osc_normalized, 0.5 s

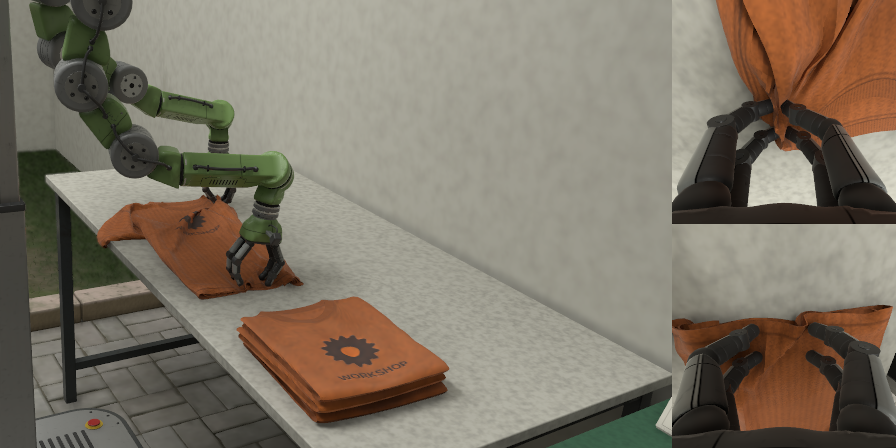R 392 -284 22, -17 1 -99, -98 8 17, 54, tips 18 -35 147, 18 35 147, -18 34 146, -18 -35 147. L 554 253 18, 1 0 -100, -91 40 -1, 1, tips 18 1 146, 18 -16 146, -18 -10 148, -18 7 148. Base. Camera -411 -1777 775, 53 78 -34, 84 -54 8

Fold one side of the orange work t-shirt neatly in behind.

[-0.291, 0.017, 0.001, 0.000, 0.000, 0.000, 0.14, 0.000, -0.008, -0.001, 0.000, 0.000, 0.000, 0.000, 0.000, 0.000, 0.000, 0.000, 0.000, 0.000, 0.000, 0.000, 0.000, 0.000, 0.000, 1.00, 0.000, 0.000, 0.000, 0.000, 0.000, 0.000, 0.000, 0.000, 0.000, 0.000, 0.000, 0.000, 0.000, 0.000, 0.000]
